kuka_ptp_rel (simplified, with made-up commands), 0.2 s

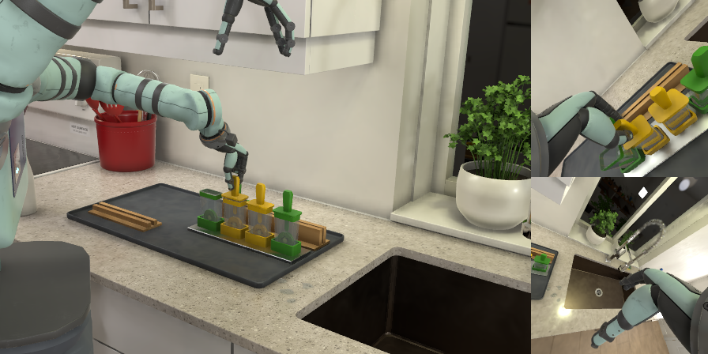R joints 138 45 -92 100 -106 93 -124, 405 14 463, 0 0 -100, 100 0 0, 81, tips 13 -10 103, 18 89 104, 3 90 105. L joints 39 77 -47 110 71 -92 115, 470 404 128, 1 -3 -100, -76 -65 1, 3, tips 12 -25 104, 14 -45 105, 5 -38 53. Torso joints 381. Base. Camera 174 -921 563, 25 92 -29, 97 -26 2

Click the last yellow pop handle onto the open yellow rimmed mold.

R: PTP_REL {A1 0.04, A2 -0.06, A3 0.00, A4 -0.13, A5 0.04, A6 0.04, A7 -0.10}
L: PTP_REL {A1 -0.31, A2 -0.39, A3 0.14, A4 -0.23, A5 -0.40, A6 0.05, A7 -0.06}
L: GRIP(0.0)
